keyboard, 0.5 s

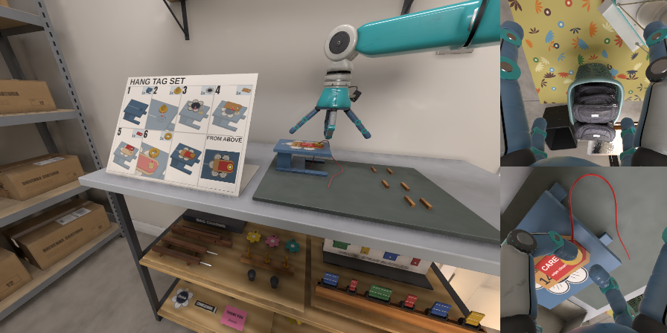R 213 115 478, 0 100 0, -29 0 -96, 20, tips 0 -17 111, 96 0 109, 0 17 111, -96 0 109. L -363 -79 22, 0 100 0, 91 0 42, 126, tips 0 73 123, 73 0 123, 0 -73 123, -73 0 123. Base. Head -25 23. Camera 1043, 0 39 92, 100 0 0

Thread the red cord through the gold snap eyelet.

R> d25 r46 s13
